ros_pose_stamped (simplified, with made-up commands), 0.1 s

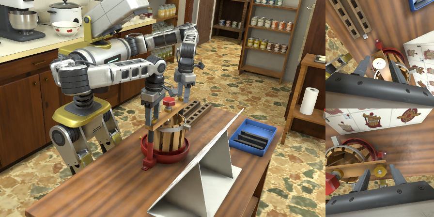R 396 -143 211, 0 0 -100, 7 -100 0, 56. L 405 107 211, 0 0 -100, 75 -66 0, 56. Base. Camera 891 -1066 764, -40 81 -44, 88 47 7
right_pose: {position: {x: 0.3960, y: -0.1428, z: 0.2110}, orientation: {x: -0.999, y: -0.034, z: 0.000, w: 0.002}}
right_gripper: {position: 0.0557}
left_pose: {position: {x: 0.4053, y: 0.1075, z: 0.2108}, orientation: {x: 0.910, y: 0.414, z: 0.000, w: 0.001}}
left_gripper: {position: 0.0557}
base: {forward: 0.0000, left: 0.0000, turn_left: 0.000}

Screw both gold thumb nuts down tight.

right_pose: {position: {x: 0.3959, y: -0.1427, z: 0.2100}, orientation: {x: -0.958, y: -0.287, z: 0.000, w: -0.003}}
left_pose: {position: {x: 0.4052, y: 0.1075, z: 0.2108}, orientation: {x: 0.778, y: 0.628, z: 0.000, w: 0.001}}
base: {forward: 0.0000, left: 0.0001, turn_left: 0.000}
